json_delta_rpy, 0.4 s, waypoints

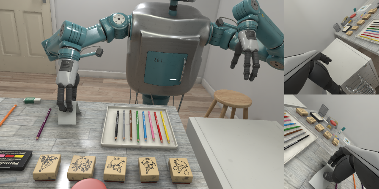R 611 -362 54, 0 0 -100, 100 -8 0, 27, tips 16 24 124, 21 65 125, 4 66 125. L 510 200 167, 0 0 -100, -100 0 0, 96, tips 15 12 123, 21 -106 124, 4 -106 125. Camera 1203 -201 380, -90 9 -42, 5 99 9

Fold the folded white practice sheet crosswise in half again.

{"right": {"position": {"x": -0.1, "y": -0.1, "z": 3.9}, "grip": 0.13, "thumb": {"thumb_x": -0.4, "thumb_y": 6.6, "thumb_z": 0.1}, "index": {"index_x": 0.0, "index_y": -8.7, "index_z": 0.1}, "middle": {"middle_x": 0.0, "middle_y": -8.5, "middle_z": 0.2}}, "left": {"position": {"x": 0.0, "y": -0.1, "z": -0.1}}}
